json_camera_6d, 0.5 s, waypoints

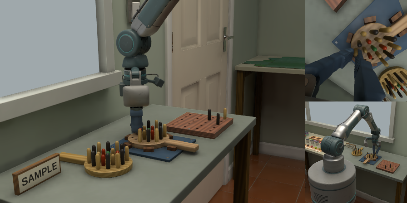R -46 77 1083, 2 97 24, 6 24 -97, 8. Base. Camera 1200, -2 -97 -25
{"arm": {"position": [-0.046, 0.077, 1.083], "rotation": [0.998, -0.037, 0.053, 0.060, 0.238, -0.969], "gripper": 0.008}, "base": [0.000, 0.000, 0.000]}

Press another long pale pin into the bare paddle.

{"arm": {"position": [-0.046, 0.079, 1.083], "rotation": [0.998, -0.038, 0.052, 0.060, 0.238, -0.970], "gripper": 0.023}, "base": [0.000, 0.000, 0.000]}
